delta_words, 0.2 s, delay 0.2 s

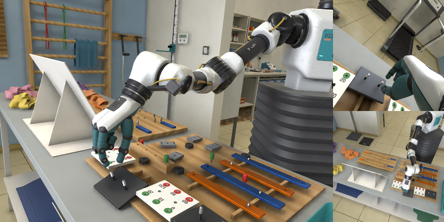R -101 240 497, 0 100 0, -75 0 -66, 8, tips 15 31 125, 15 64 126, 6 44 75, -10 40 66, -21 39 59. Base. Camera 315, 2 24 97, 100 -7 0

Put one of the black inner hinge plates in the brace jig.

R left 4 down 14 near 1 open 1t500500500i500500500m500500500r500500500l500500500 B500500500
